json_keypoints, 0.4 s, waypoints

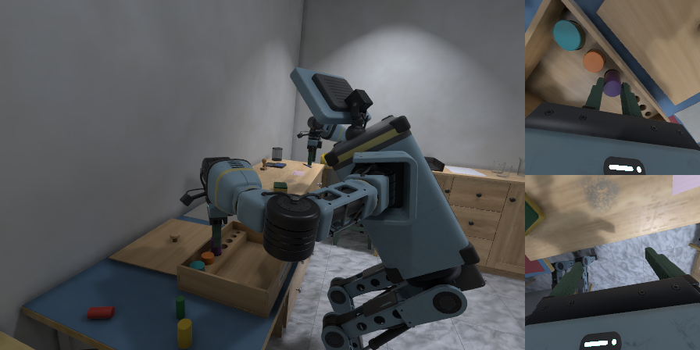R 357 -446 190, 0 0 -100, 0 -100 0, 110. L 484 372 85, 1 0 -100, 57 -82 1, 30. Base. Camera 141 978 462, 32 -91 -25, -94 -34 5
{"right": {"points": [357.1, -445.7, 310.4, 357.2, -380.7, 190.4, 357.1, -510.7, 190.4]}, "left": {"points": [482.6, 372.8, 204.8, 497.9, 352.0, 85.0, 469.4, 392.7, 84.6]}, "base": [0.0, 0.0, 0.000]}

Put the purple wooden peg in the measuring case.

{"right": {"points": [356.8, -445.6, 310.2, 356.8, -380.7, 190.2, 356.6, -510.7, 190.2]}, "left": {"points": [482.8, 372.9, 194.1, 495.5, 355.5, 74.3, 471.1, 389.4, 74.0]}, "base": [-0.1, -0.1, 0.000]}
